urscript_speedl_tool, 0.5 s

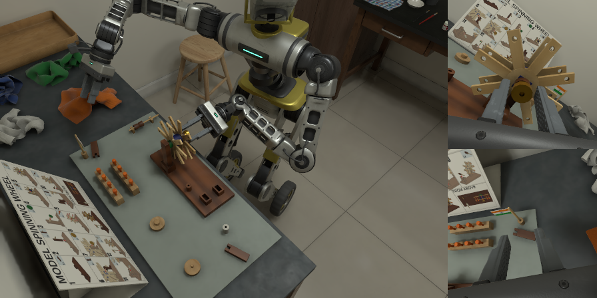R -415 734 811, -38 76 -52, -73 10 68, 34. L -99 803 725, -75 -1 -66, -59 -42 69, 34. Base. Camera 938, 1 77 64, 100 -2 0

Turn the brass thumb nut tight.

speedl(in_tool([0.000, 0.000, 0.000, 0.00, 0.00, 0.00]), a=5) # right
rq_move(176) # right
speedl(in_tool([0.000, -0.001, 0.000, 0.00, 0.00, -0.44]), a=5) # left
rq_move(176) # left
set_base([0.000, 0.000, 0.000])
